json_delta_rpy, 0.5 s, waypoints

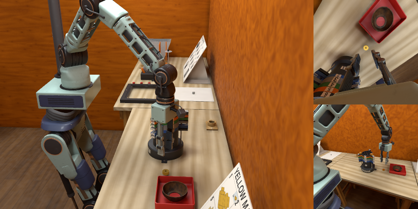R 458 -318 122, 0 0 -100, -50 -87 0, 44. Base. Camera 505 -1315 718, -7 92 -39, 100 7 -1

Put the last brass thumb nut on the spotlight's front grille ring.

{"arm": {"position": {"x": 1.2, "y": -3.5, "z": -71.9}, "rotation": {"roll": 0.0, "pitch": 0.1, "yaw": 21.0}}}
